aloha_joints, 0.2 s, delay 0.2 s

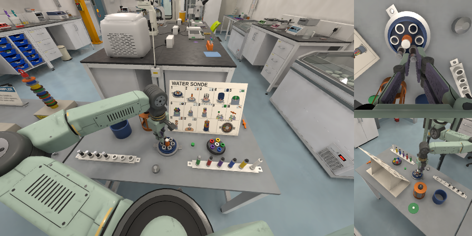R joints -61 102 84 128 78 87 71, 598 -27 91, 1 1 -100, -66 75 0, 12. Torso joints 608. Base. Camera 235 -20 580, 68 -17 -71, -24 -97 0
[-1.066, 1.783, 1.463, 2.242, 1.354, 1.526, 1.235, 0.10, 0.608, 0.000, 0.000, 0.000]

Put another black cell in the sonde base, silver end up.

[-1.064, 1.767, 1.499, 2.250, 1.388, 1.507, 1.229, 0.00, 0.608, 0.000, 0.000, 0.000]
